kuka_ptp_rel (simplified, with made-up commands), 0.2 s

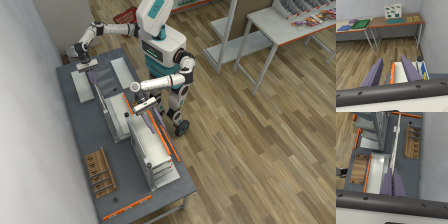R joints 111 28 -91 66 -64 81 -27, 596 -91 463, 18 43 -88, 92 -39 0, 4. L joints 126 35 -118 73 -122 107 96, 589 483 554, 21 86 -47, 97 -24 0, 54. Torso joints 402. Base. Camera 1017 956 1709, -40 -37 -84, -67 74 -1

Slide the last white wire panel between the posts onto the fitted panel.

R: PTP_REL {A1 -2.89, A2 1.63, A3 -0.77, A4 3.62, A5 -1.70, A6 -3.57, A7 0.60}
R: GRIP(0.0)
